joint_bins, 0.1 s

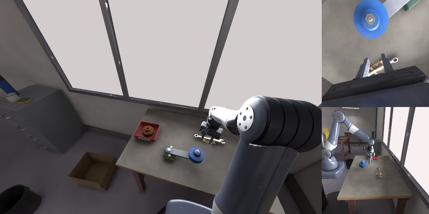R joints -1 31 92 0 57 21, 488 6 118, -1 0 -100, 34 94 -1, 36. Torso joints 468. Base. Camera 24 176 706, 75 21 -62, 27 -96 0

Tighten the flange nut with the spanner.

129 132 124 126 128 97 84 128 128 128 128
